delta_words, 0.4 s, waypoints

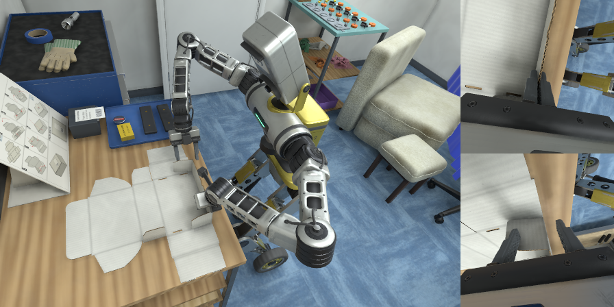R -83 844 738, 15 91 -39, 94 -1 35, 63. L 7 846 543, -16 91 39, 93 1 36, 3. Base. Camera 902, 8 73 68, 99 -10 0

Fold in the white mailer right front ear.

R right 17 near 49 tipaway 0 close 5 L right 1 down 4 tipaway 0 close 3 B500500500
